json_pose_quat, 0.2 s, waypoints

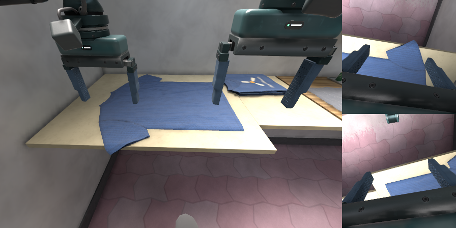R 335 -112 1070, 0 0 -100, 0 100 0, 110. L 379 173 1034, 0 0 -100, 0 100 0, 110. Base. Head 5 37. Camera 116 8 1189, 80 7 -60, 9 -100 0
{"right": {"position": [0.335, -0.112, 1.070], "rotation": [0.000, 0.000, -1.000, 0.000], "gripper": 0.110}, "left": {"position": [0.379, 0.173, 1.034], "rotation": [0.000, 0.000, 1.000, 0.000], "gripper": 0.110}, "base": [0.000, 0.000, 0.000], "head": [0.093, 0.640]}

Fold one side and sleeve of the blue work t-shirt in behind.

{"right": {"position": [0.334, -0.112, 1.070]}, "base": [0.023, -0.027, 0.028]}
